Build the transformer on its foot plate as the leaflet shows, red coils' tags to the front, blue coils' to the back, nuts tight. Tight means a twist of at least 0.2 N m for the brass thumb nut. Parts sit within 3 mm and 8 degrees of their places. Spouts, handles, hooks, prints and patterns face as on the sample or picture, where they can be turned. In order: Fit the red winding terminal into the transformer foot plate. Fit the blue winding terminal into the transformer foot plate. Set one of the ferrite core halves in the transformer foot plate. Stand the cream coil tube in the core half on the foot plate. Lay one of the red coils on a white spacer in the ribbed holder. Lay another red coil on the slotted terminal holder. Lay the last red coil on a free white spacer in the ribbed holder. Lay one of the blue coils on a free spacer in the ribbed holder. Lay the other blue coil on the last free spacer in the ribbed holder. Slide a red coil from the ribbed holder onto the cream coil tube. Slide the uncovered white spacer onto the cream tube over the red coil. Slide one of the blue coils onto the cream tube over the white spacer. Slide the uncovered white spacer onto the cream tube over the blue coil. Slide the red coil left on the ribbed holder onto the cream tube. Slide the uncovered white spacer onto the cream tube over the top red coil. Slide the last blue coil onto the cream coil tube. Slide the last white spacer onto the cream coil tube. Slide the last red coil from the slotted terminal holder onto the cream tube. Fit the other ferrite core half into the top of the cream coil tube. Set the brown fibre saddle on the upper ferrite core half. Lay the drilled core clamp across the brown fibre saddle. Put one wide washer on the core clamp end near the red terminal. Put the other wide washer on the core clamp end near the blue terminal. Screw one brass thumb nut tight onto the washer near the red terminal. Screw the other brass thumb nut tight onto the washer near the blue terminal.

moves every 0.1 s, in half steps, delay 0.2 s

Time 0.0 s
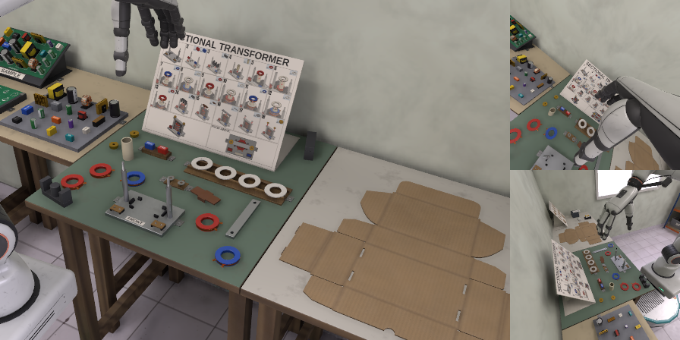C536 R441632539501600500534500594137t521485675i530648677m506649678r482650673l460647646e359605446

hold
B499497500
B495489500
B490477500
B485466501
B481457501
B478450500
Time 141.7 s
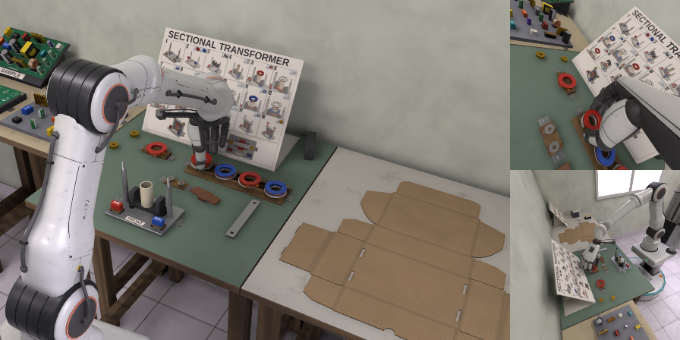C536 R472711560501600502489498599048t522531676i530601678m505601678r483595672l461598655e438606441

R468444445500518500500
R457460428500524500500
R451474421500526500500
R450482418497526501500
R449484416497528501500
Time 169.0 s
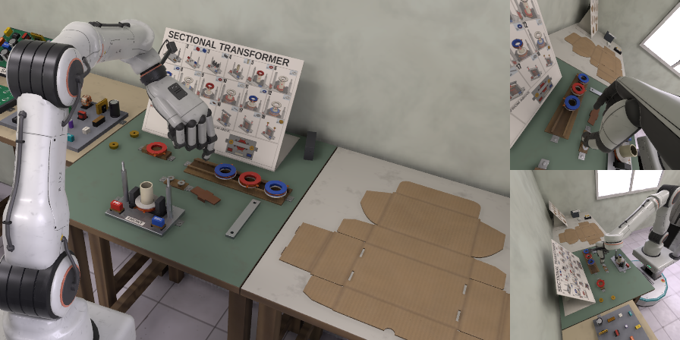C536 R471697545503600503587498451042t521523677i521610678m509562605r486557594l470555585e419606457

R551506490490466503500
R551506490490466503500
R551504490491466501500
R551504490489466500500
R549504491489466500500
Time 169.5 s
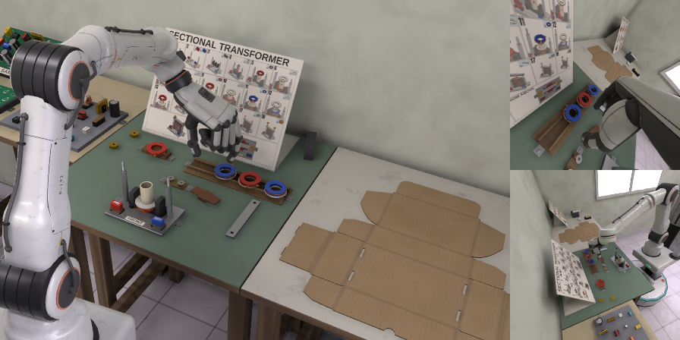C536 R485699542500600492598499482042t521523677i521610678m509562605r486557594l470555585e422605454

R549506491490466498500
R549506489491466496500
R549506489491466496500
R547506490491466496500
R547506490489466496500
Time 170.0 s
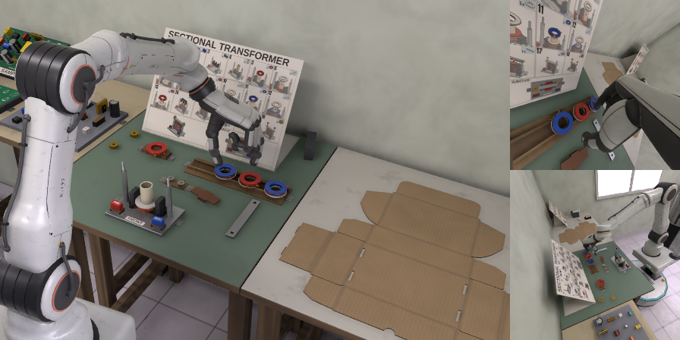C536 R499701540505598481599498515042t521523677i521610678m509562605r486557594l470555585e425605452

R547506490490466494500
R547508490491468495500
R547508488491468495500
R545506490492466493500
R540508490494468493500
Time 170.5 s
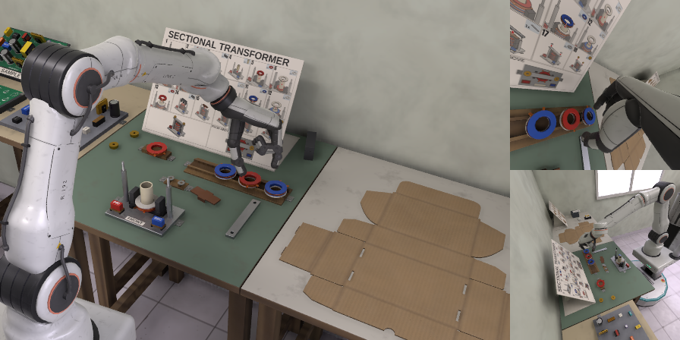C536 R513703537516595473589498545042t521523677i521610678m509562605r486557594l470555585e428605450

R534512490494474493500
R523518492498484495500
R508524495501492498500
R503520497
R501512498
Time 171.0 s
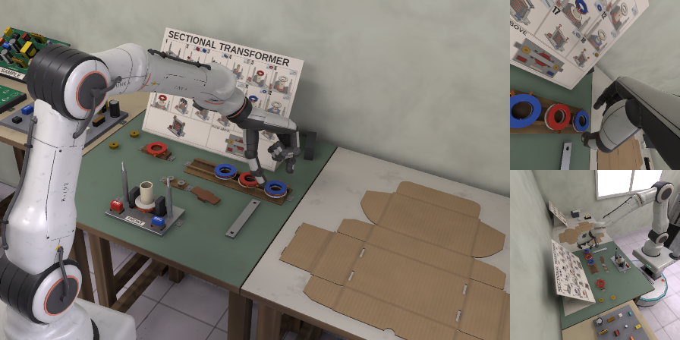C536 R521707535525593473578497563042t521523677i521610678m509562605r486557594l470555585e430605449

hold
R498500499
hold
hold
hold
R496506499499498497500
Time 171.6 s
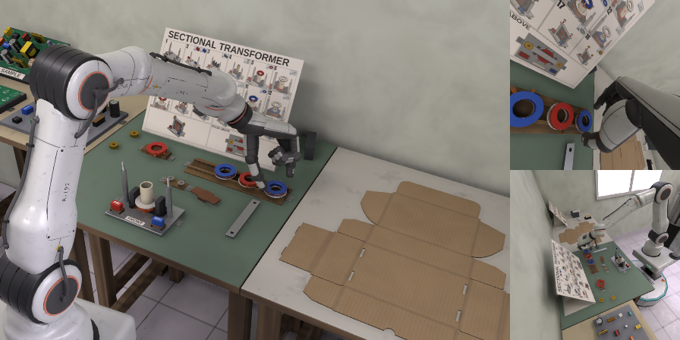C536 R521709535525593473578497563042t521523677i521610678m509562605r486557594l470555585e430605450

R494516498499496497500
R496522499
R498518499500498500500
R499516497
R501510498
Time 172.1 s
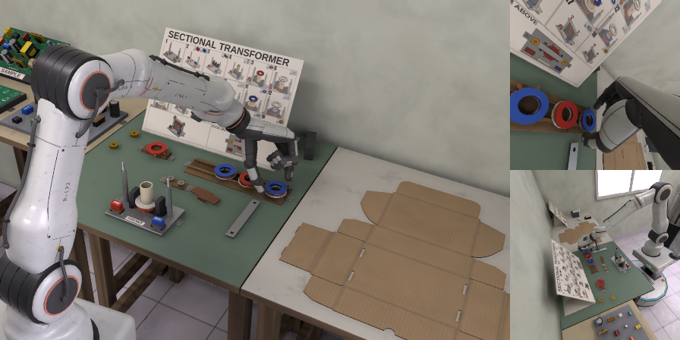C536 R521713535527592473576497565042t521523677i521610678m509562605r486557594l470555585e431606451

R501504498
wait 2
Rt500506500i500495500
hold
Rt500506500i500495500
Rt500505500i500495500
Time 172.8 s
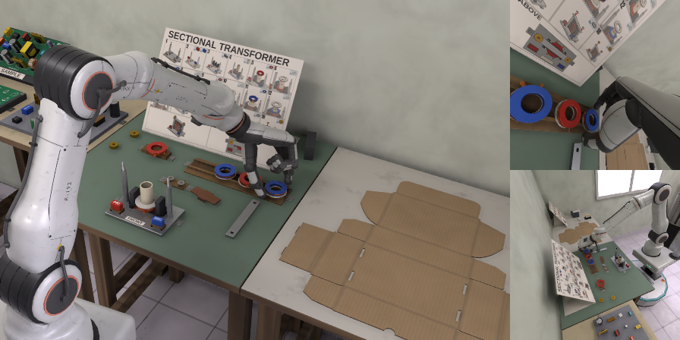C536 R521715535527592473576497565038t522526677i521608678m509562605r486557594l470555585e431606451

Rt500504500i500495500
Rt500504500i500499500
Ri500496499l500500499
Rt501508498i501491498m500500496r500500496l500501497
Rt501511498i501486498l501500496
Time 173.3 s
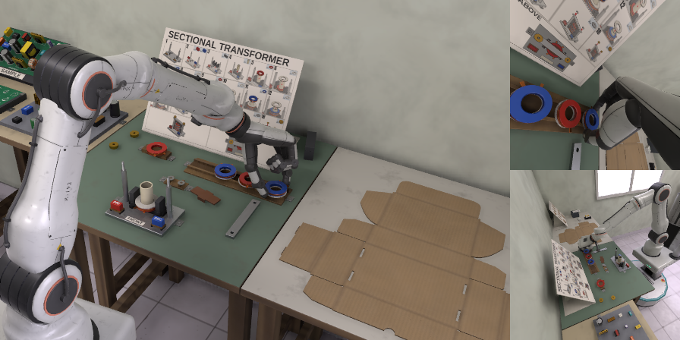C536 R521715535527592473576497565031t521531677i521605678m509562605r486557594l470555585e431606451

Ri501488498m500500495r500500496l501501496
Rt501512498i501488498m500500495r500500496l501501496
Rr500500496
Rm500500496r500501496l501501497
Rm500500496r500501496l500501497
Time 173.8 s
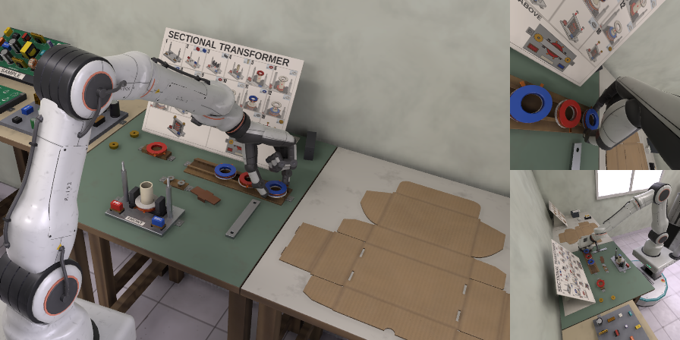C536 R521715535527592473576497565030t521531676i521602678m509562597r486557587l470557579e431606451

R499492497
R498478499m500500496r499501496l500501497
R487462499m500501496l500501497
R468448500500496500500
R442450501500494500500m500502498r500502498l500501498
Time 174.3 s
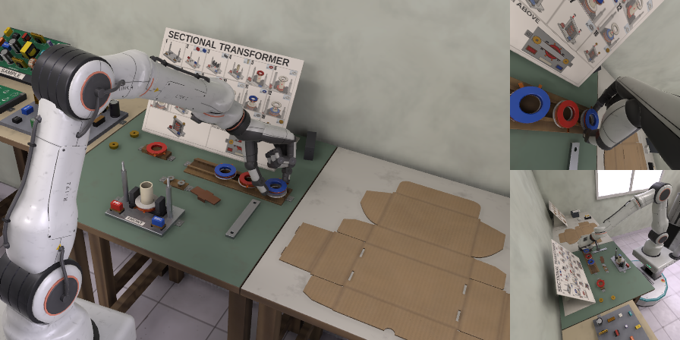C536 R520711535527592473576497565030t521531677i521602678m509562592r486558582l469558574e430605450

R419466505500492500500
R403480505499490502500
R400482504499488502500
R400482498497488501500
R400482491497490501500
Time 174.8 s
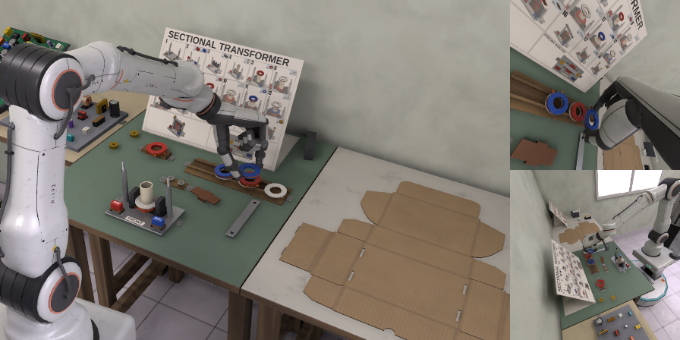C536 R498702537530592476570496571031t521531677i521602678m509564590r486560580l469559572e420601439

R401482483499490502500
R402482475499488502500
R407484464499488504500
R412484455499490504500
R415482448499490504500
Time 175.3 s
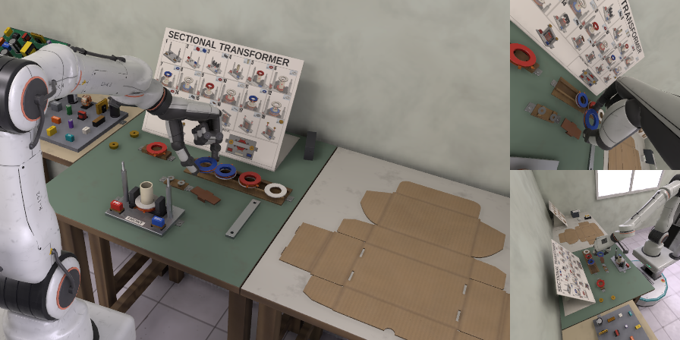C536 R471697532533592479562496579031t521531677i521602678m509564590r486560580l469559572e412599423

R417482442499490504500
R422484442499490504500
R426486443497490503500
R439494453497492503500
R461510468497494503500
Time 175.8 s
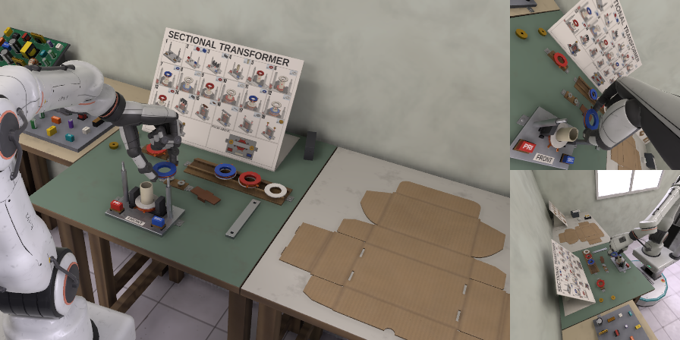C536 R449693517535592483553495584031t521531677i521602678m509564590r486560580l469559572e412601400

R481520484
R493520495
R500514500
hold
hold
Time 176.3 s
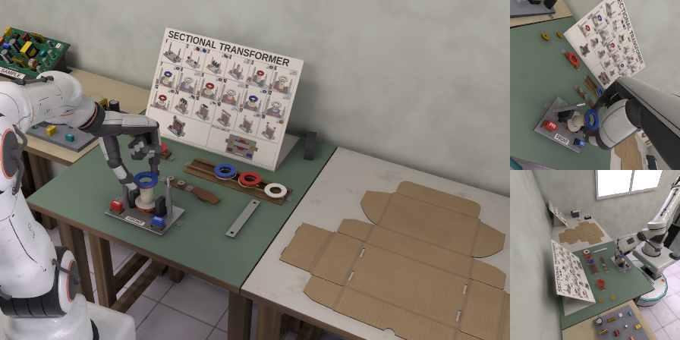C536 R443697513535592483551497586031t521531677i521602678m509564590r486560580l469559572e413603396

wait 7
R502500501
hold
hold
hold
R500504500
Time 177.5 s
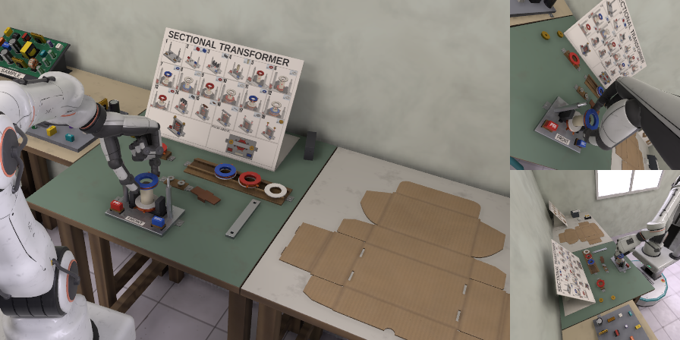C536 R444697513534592483551497586031t521531677i521602678m509564590r486560580l469559572e413602396

R499508502499500497500
R499510502
R500512500
R500514500
R500518500
R501526498
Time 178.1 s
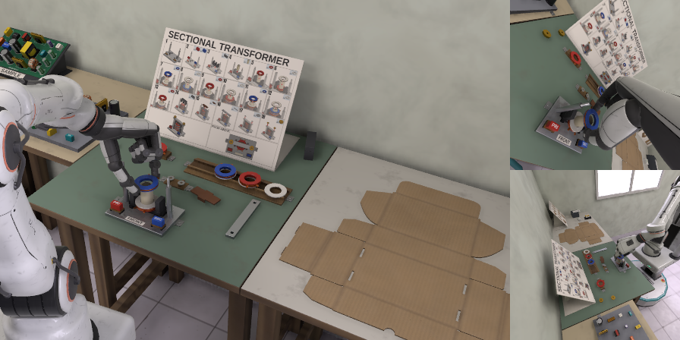C536 R443700514535592482551497586031t521531677i521602678m509564590r486560580l469559572e413602399

R501534498
R500534500
R501530498
R500522500
R500516500
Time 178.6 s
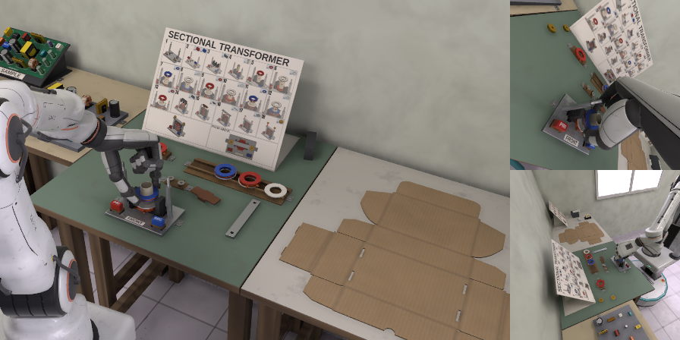C536 R443708514535592482551497586031t521531677i521602678m509564590r486560580l469559572e413601403

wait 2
Rt501510499i501492499r500501499
Rt500503500i500497500r500501500
Rt500499500i500501500r500499500
R503502499t500499500i500501500r500499500
Rt500498500i500502500
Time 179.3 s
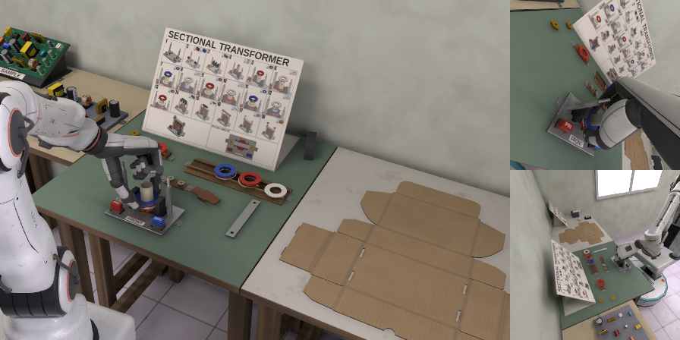C536 R443710514535592482551497586032t521530677i521603678m509564590r486561580l469559572e413600404

Rt500498500i500502500
Rt500496500i500503500
Rm500499502r500500502l500499502
Rm500499508r500499505
Rt501499500m500497511l501497507
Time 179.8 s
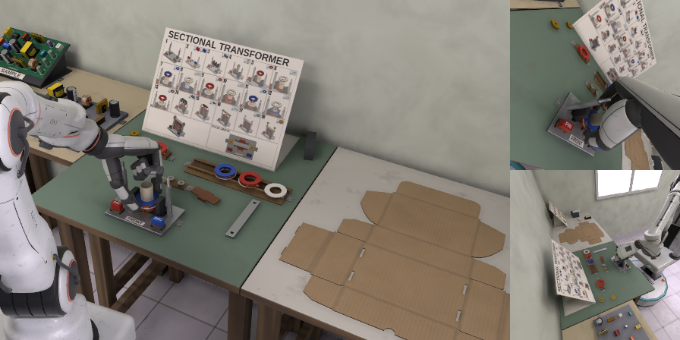C536 R443711514535592482551497586038t521526677i521607678m509564590r486560580l469559572e413600404

R500496500m500498510r500498509l501499504
R500486500m500500507l501498507
R500474500m500501505r500499506l501499506
R500464500
R500458500r500500503
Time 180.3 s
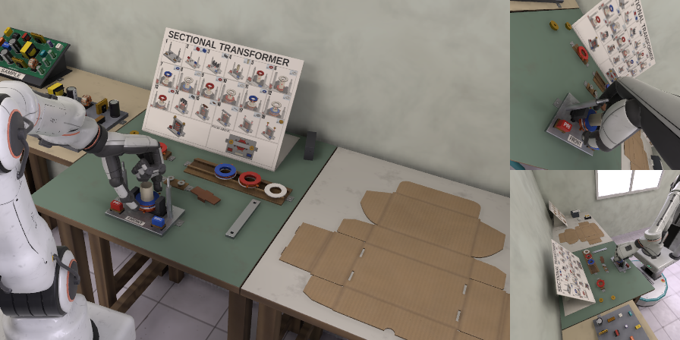C536 R443708514535592482551497586038t521525677i521607678m509562604r486557591l470556582e413601403

R500464500l500500501
R501476498l500500501
R502486501
R502490501
hold
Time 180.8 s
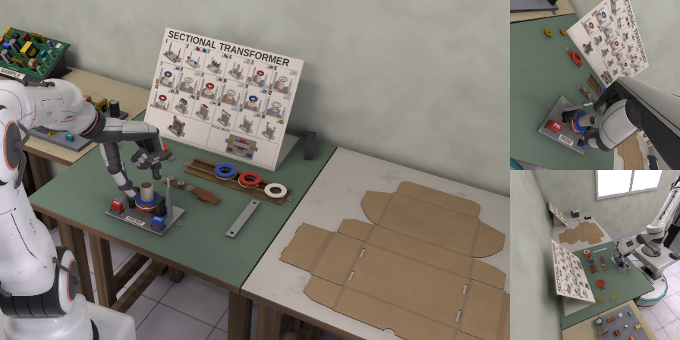C536 R443700514535592482551497586038t521525677i521607678m509562605r486557594l470556584e413602398

hold
hold
R505484498
R516472493502498501500t500498500i500502500
R543480483503498503500t500497500i500503500
R571498472502498505500
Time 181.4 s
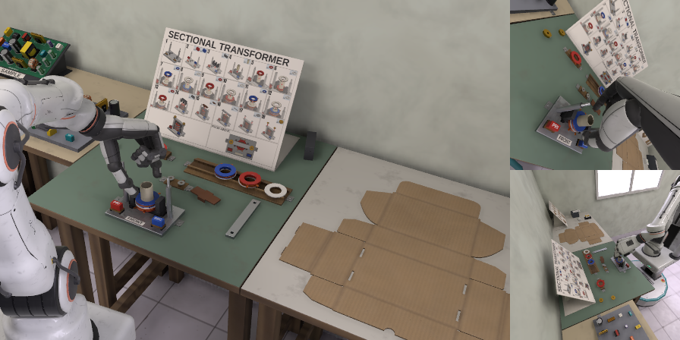C536 R444697514535592483551497586038t521525677i521608678m509562605r486557594l470556584e413603396

R588508472502498505500
R597510478504498506500
R599512494504498506500
R598512512505498504500
R594512530505498504500
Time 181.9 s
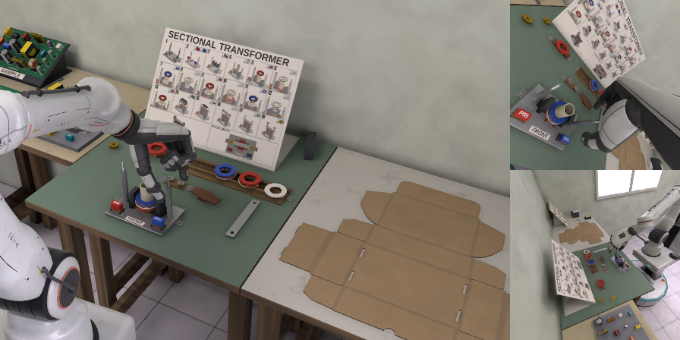C536 R465698508530594485549498587042t521523677i521610678m509562605r486557594l470556585e401603395

R593512543505496504500
R591512548505496504500
R591512548505498504500
R591514548507498505500
R589514547507498505500
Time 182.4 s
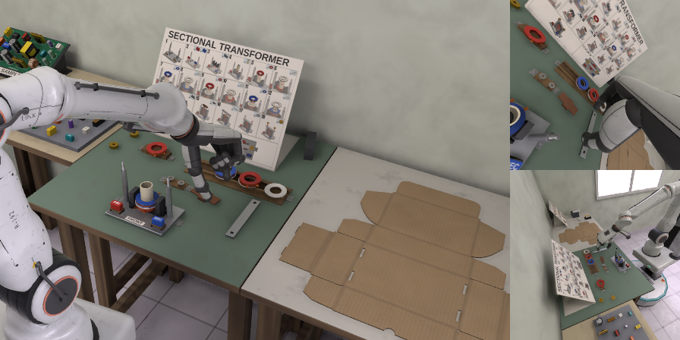C536 R490701518524596489546499589042t521523677i521610678m509562605r486557594l470556585e409599419

R589512547505496504500
R587512547505496504500
R578516543506498502500
R562518535506498502500
R535522520
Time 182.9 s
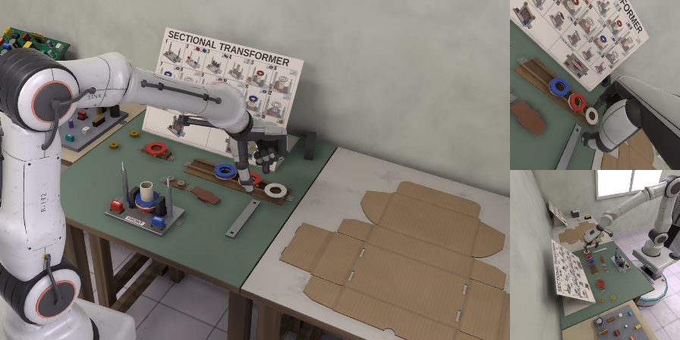C536 R514705531518598492544499590042t521523677i521610678m509562605r486557594l470556585e427601437

R514524508
R499520502
R497512501
hold
R498500499
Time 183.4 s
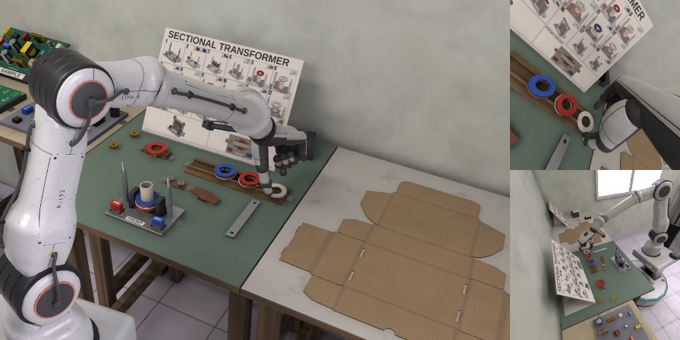C536 R521711534518598494544498590042t521523677i521610678m509562605r486557594l470556585e433603442

hold
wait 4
R496498499
hold
R499496497
hold
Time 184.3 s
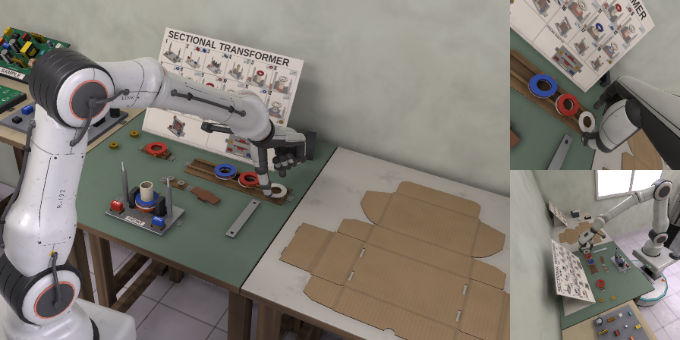C536 R521711535518598494543497590042t521523677i521610678m509562605r486557594l470556585e432603442

hold
R501512498
R501524496499500502500
R501526496
R501518498
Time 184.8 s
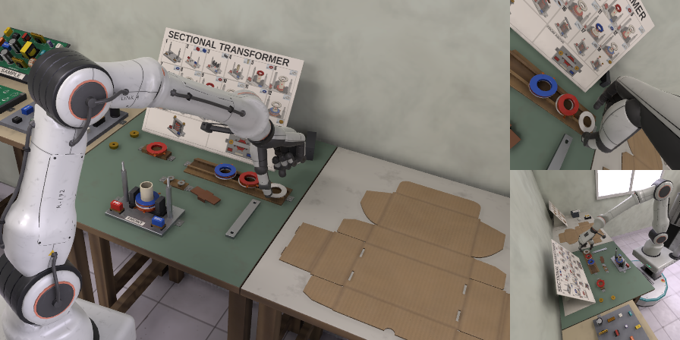C536 R521713534518598494543498590042t521523677i521610678m509562605r486557594l470556585e433604443

R499510497
hold
hold
Rt500505500i500497500
Rt500507500i500495500
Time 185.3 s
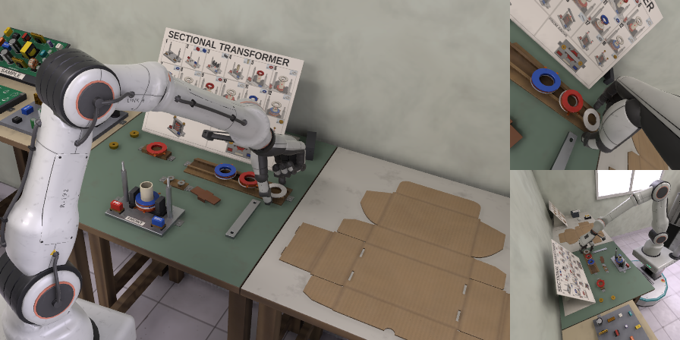C536 R521716534517598494544498590042t521523677i521610678m509562605r486557594l470556585e434604443

Ri500495500
Rt500505500i500495500
Rt500505500i500495500
Rt500500499i500499500
Rt500503499i500497499m500500499r499500499l500500499
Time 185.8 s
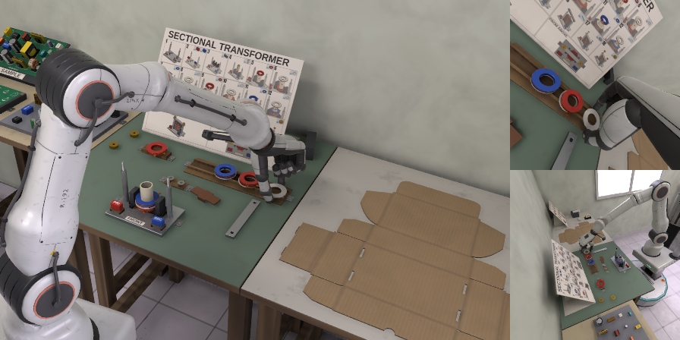C536 R521716534517598494544498590033t521530677i521605678m509562605r486557594l470556585e434604443

Rt500504499i500495499m500500496r500500496l501500496
Rm500500495
Rm500500495r500500496l501501496
Ri501495500m500500496r500500496l500501496
Rm500500496r500500496
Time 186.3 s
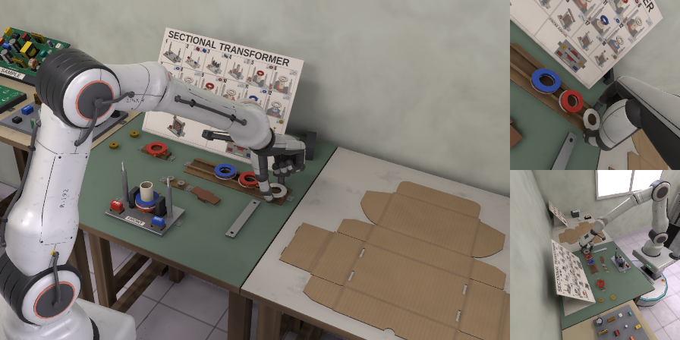C536 R521716534517598494544498590032t521530676i521605678m509562600r486557590l470556581e434604443

R499496497m500500496r500501497l500501497
R499482497
R500464500m500501498r499502498
R500438500t500505500i500495499
R496416499500502500500
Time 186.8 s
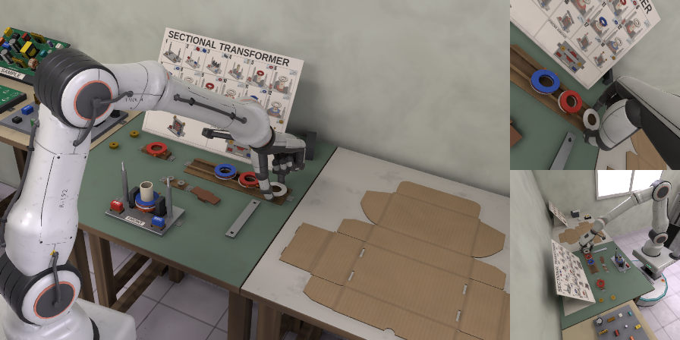C536 R521713534517598494544498590032t521530676i522604678m509562595r486558585l470558577e433604442

R481404493500506500500
R461408489500510500500
R433434480500518500500
R409468473499524502500
R397490473497528501500
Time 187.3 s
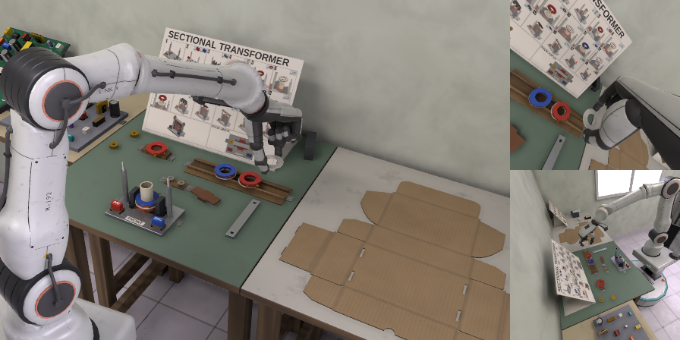C536 R513691532517598494551497586032t521530677i521604678m509563594r486559584l469558576e422600432

R393502471497528501500
R393508471497528501500
R396508470497528501500
R398508471497528501500
R396508470497528503500
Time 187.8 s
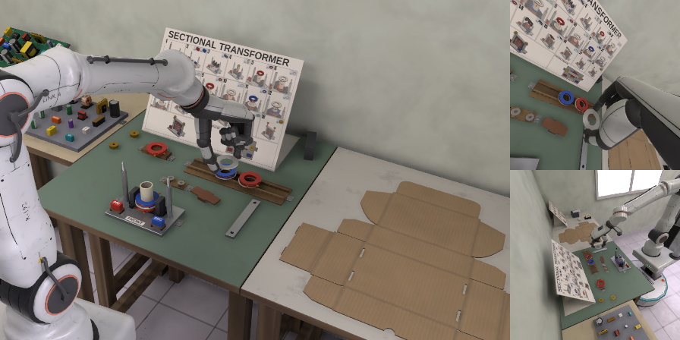C536 R484690524515598490572496569032t521530677i521604678m509563594r486559584l469558576e409599416

R395508472497528503500
R395508472497528503500
R396508470497528503500
R401510472497526503500
R426518480497520503500
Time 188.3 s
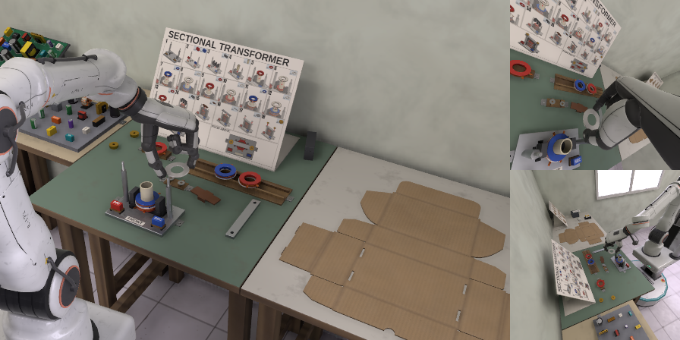C536 R456692516512598487588495547032t521530677i521604678m509563594r486559584l469558576e410600406

R454528486496512505500
R479528494496506505500
R493522497
R499512497
R501504498
